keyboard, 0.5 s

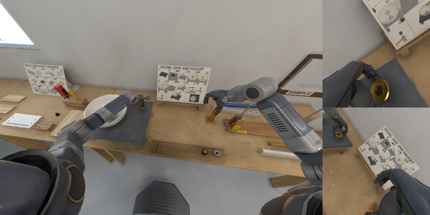R 267 437 375, 0 100 0, -36 0 93, 70, tips 15 4 125, 23 89 126, 6 89 125, -10 40 66, -21 39 60. L -158 639 571, 2 100 1, -6 1 -100, 49, tips 15 -12 125, 24 -75 125, 6 -76 126, -10 -43 56, -22 -42 51. Base. Camera 1540, 0 76 65, 100 0 0

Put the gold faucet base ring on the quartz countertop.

L> f25 x15
